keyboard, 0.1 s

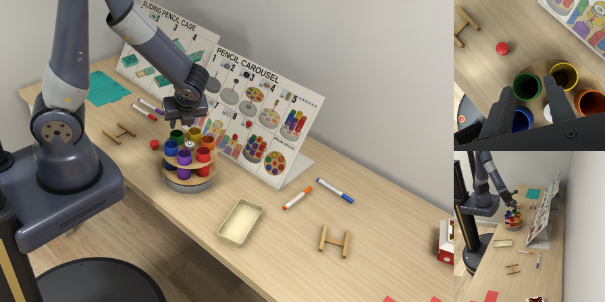R -77 732 1008, -15 87 46, 95 0 30, 36. Base. Camera 907, 5 63 77, 100 -7 0

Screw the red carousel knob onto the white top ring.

> a14 f1 w14 k4 q1 l1 x1
